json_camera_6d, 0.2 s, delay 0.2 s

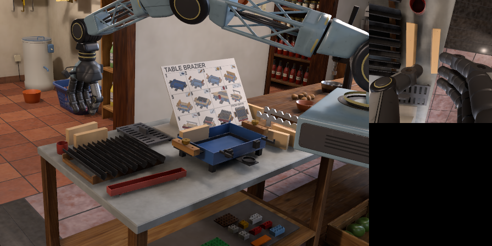R -355 -59 1516, -8 93 36, -74 -30 60, 30, tips 0 -28 176, 30 26 178, 0 26 178, -30 26 178. Base. Camera 599, 5 -94 -33
{"arm": {"position": [-0.355, -0.059, 1.516], "rotation": [-0.669, 0.218, -0.711, -0.739, -0.297, 0.605], "gripper": 0.030, "thumb": [0.000, -0.028, 0.176], "index": [0.030, 0.026, 0.178], "middle": [0.000, 0.026, 0.178], "ring": [-0.030, 0.026, 0.178]}, "base": [0.000, 0.000, 0.000]}

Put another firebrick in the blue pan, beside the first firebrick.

{"arm": {"position": [-0.374, -0.026, 1.531], "rotation": [-0.666, 0.213, -0.715, -0.741, -0.302, 0.600], "gripper": 0.030, "thumb": [0.000, -0.027, 0.176], "index": [0.030, 0.025, 0.178], "middle": [0.000, 0.025, 0.178], "ring": [-0.030, 0.025, 0.178]}, "base": [0.000, 0.000, 0.000]}
